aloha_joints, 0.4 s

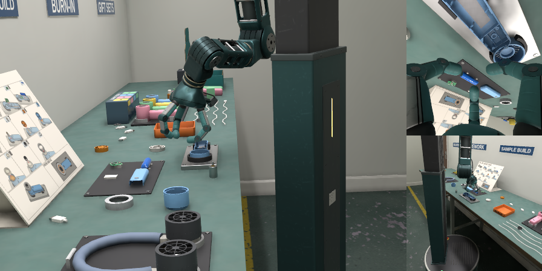R joints -89 -21 118 -39 -107 -49, 172 191 59, 16 29 -94, -74 67 8, 46, tips 0 -32 136, 27 15 137, -27 15 136. Torso joints 765. Base. Camera -669 1327 379, 54 -81 -21, -84 -55 -5
[-1.559, -0.373, 2.053, -0.678, -1.862, -0.856, 0.31, 0.000, -0.032, 0.136, 0.027, 0.015, 0.137, -0.027, 0.015, 0.136, 0.765, 0.000, 0.000, 0.000]

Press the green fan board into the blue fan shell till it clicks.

[-1.377, -0.319, 2.042, -0.461, -1.941, -0.501, 0.31, 0.000, -0.032, 0.136, 0.027, 0.015, 0.137, -0.027, 0.016, 0.136, 0.765, 0.000, 0.000, 0.000]
